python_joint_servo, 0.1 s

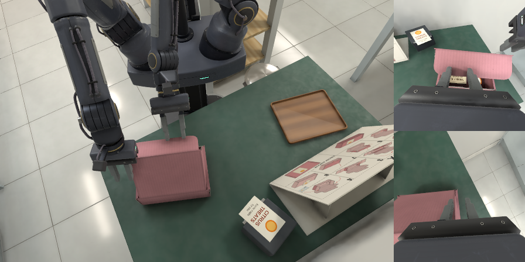R joints -19 36 -22 96 -21 32 17, 564 -220 190, 34 -6 -94, -3 -100 5, 28. L joints -81 56 -41 116 89 -18 -41, 460 -61 200, 77 0 -64, 0 -100 0, 38. Torso joints 566. Base. Camera 835 21 886, -48 -2 -87, 11 99 -8
right.servo_j([-0.332, 0.623, -0.380, 1.677, -0.366, 0.562, 0.296])
right.gripper.move(0.028)
left.servo_j([-1.408, 0.980, -0.708, 2.022, 1.545, -0.317, -0.711])
left.gripper.move(0.038)
torso.move(0.566)
base.move(0.000, 0.000, 0.000)

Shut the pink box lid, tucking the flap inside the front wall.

right.servo_j([-0.313, 0.774, -0.290, 1.462, -0.271, 0.804, 0.273])
right.gripper.move(0.031)
left.servo_j([-1.413, 0.986, -0.705, 2.034, 1.510, -0.312, -0.668])
